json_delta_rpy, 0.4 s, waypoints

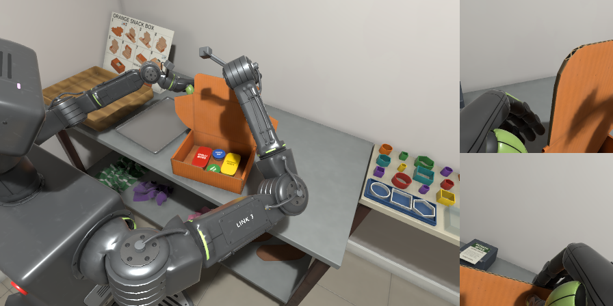R 611 -78 1140, 29 36 -89, 95 -1 31, 0, tips 15 43 121, 18 55 124, 5 56 124, -12 57 122, -26 65 109. L 620 36 1017, -8 -71 -70, -97 21 -10, 21, tips 15 -30 124, 21 -66 125, 4 -66 125, -13 -66 122, -28 -68 110. Base. Camera -41 -400 1564, 64 32 -70, 49 -87 6

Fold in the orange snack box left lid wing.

{"right": {"position": {"x": 2.0, "y": -1.4, "z": -8.4}, "rotation": {"roll": -0.5, "pitch": 0.5, "yaw": -1.0}, "thumb": {"thumb_x": 0.9, "thumb_y": 24.7, "thumb_z": -12.4}, "index": {"index_x": 1.5, "index_y": -16.3, "index_z": -7.6}, "middle": {"middle_x": 0.4, "middle_y": -8.5, "middle_z": -4.3}, "ring": {"ring_x": 0.7, "ring_y": -9.7, "ring_z": -4.2}, "little": {"little_x": 0.3, "little_y": -2.8, "little_z": -0.5}}, "left": {"position": {"x": -5.0, "y": 5.9, "z": -2.3}, "rotation": {"roll": 0.0, "pitch": -0.1, "yaw": 0.1}, "grip": 0.45, "thumb": {"thumb_x": 0.7, "thumb_y": 16.2, "thumb_z": -0.1}, "index": {"index_x": 0.0, "index_y": -7.1, "index_z": -0.3}, "middle": {"middle_x": 0.0, "middle_y": -7.3, "middle_z": -0.2}, "ring": {"ring_x": 0.0, "ring_y": -7.8, "ring_z": 0.0}, "little": {"little_x": 0.0, "little_y": -7.3, "little_z": 0.0}}, "base": {"forward": -0.1, "left": -0.1, "turn_left": 0.0}}
